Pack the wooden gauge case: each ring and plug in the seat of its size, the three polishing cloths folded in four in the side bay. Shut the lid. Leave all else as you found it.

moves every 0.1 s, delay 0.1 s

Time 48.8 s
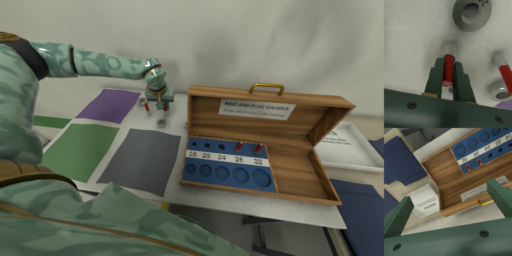C552 R565496261504599512408499539110e605478208 L465607366501597526400500504015e404531321 E523552

L500491499
L500482497
L499471495
L498464493
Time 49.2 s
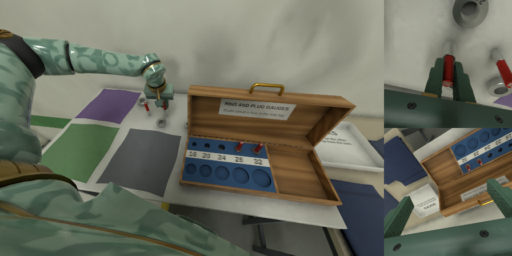C552 R565496261504599512408499539110e604478208 L465600365501597526400500504015e402528319 E523552

L497465484
L497470473500501500500
L496480464500502500500
L495490459499503500500
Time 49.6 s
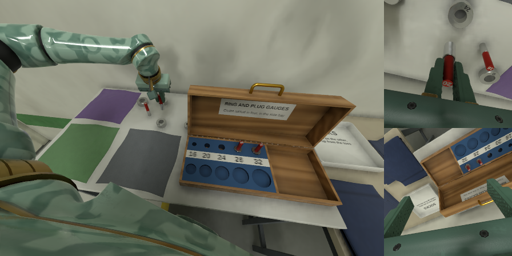C552 R565496261504599512408499539110e604478208 L464588355502596527400500506015e396524315 E523552

L496496457
L499498457499502500500e489499491
L506498457500503500500e496495496
L514498459
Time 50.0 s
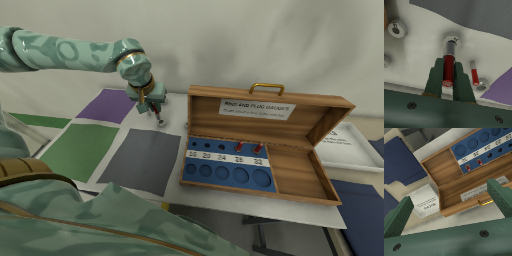C552 R565497261504599512408499539110e605478208 L464587337503596527400500509015e392523311 E523552

L523499463499502500500
L531500469
L535500474
L538500476
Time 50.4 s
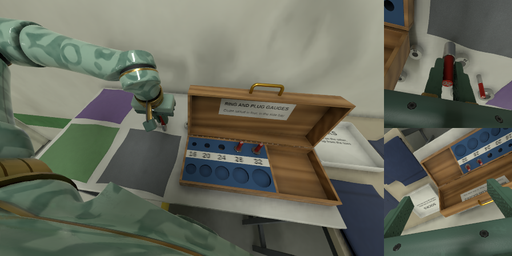C552 R565497261504599512408499539110e605478208 L476586324503596526401500511015e404519318 E523552

L540500479500501499500
L541501483
L542502488
L543502491
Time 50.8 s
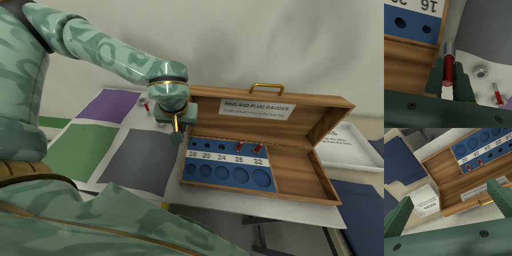C552 R565497261504599512408499539110e605478208 L493587317503596526401500511015e425517326 E523552

L543503493
L540504494
L532508496
L523513498
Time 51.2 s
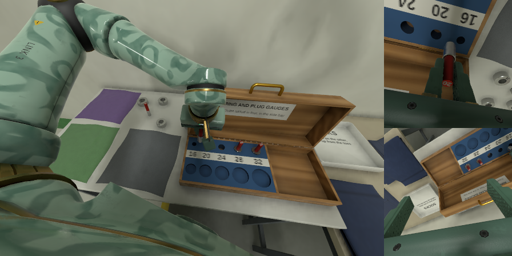C552 R565497261504599512408499539110e604478208 L509589315503597526401500512015e443518328 E523552

L513515499
L506513500500501500500
L502507500
hold
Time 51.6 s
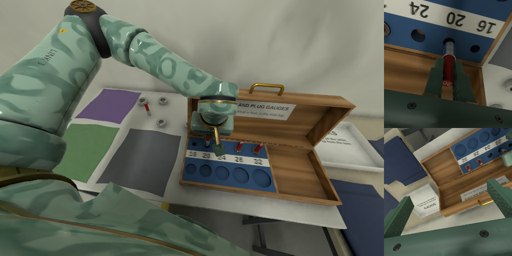C552 R565497261504599512408499539110e604478208 L513594315503597526401500512015e448521329 E523552

hold
hold
L500501500
L501502501
L501503501
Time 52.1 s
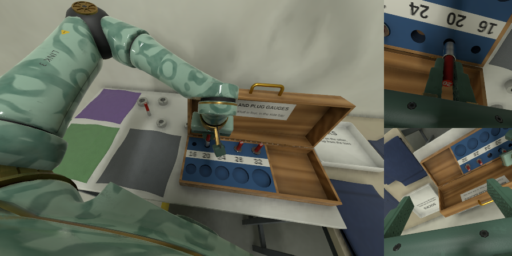C552 R565497261504599512408499539110e605478208 L513595315503597526401500512015e448522329 E523552

L500503500
L500503499
L500503499
L500504500
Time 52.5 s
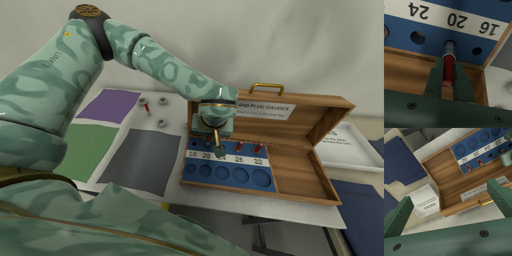C552 R565497261504599512408499539110e605478208 L513597315503597526401500512015e448523329 E523552

L500505500
L499505499
L499505499
L500505500
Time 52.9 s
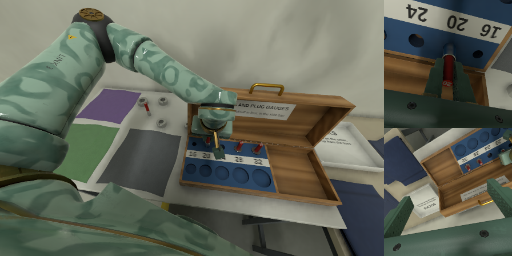C552 R565497261504599512408499539110e604478208 L513599315503597526401500512015e449524329 E523552

L500505500
L500505499
L500505499
L500505499
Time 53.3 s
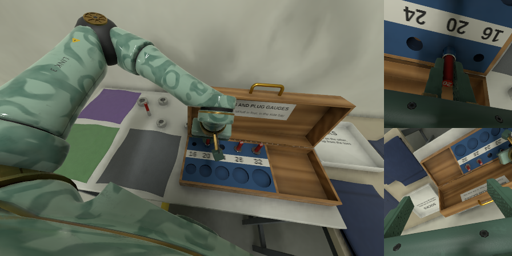C552 R565497261504599512408499539110e605478208 L513602315503597526401500512015e449526329 E523552

L500505500
L500505500
L499505499
L499505499
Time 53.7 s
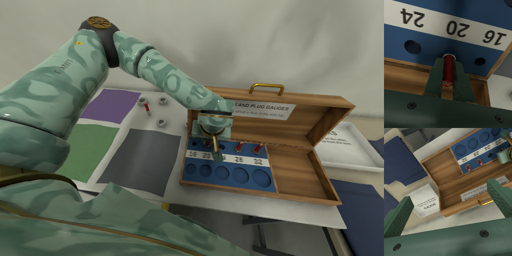C552 R565497261504599512408499539110e605478208 L513604315503597526401500512015e449527329 E523552

L500505499
L500505499
L500499500
hold
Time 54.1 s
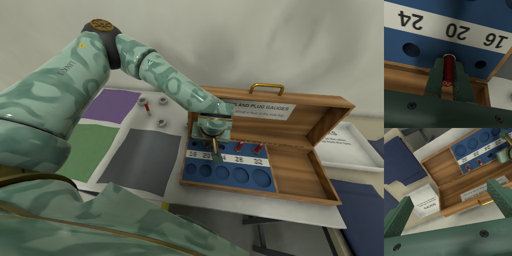C552 R565497261504599512408499539110e605478208 L513605315503596526401500512015e450528330 E523552

hold
L499499499
hold
hold
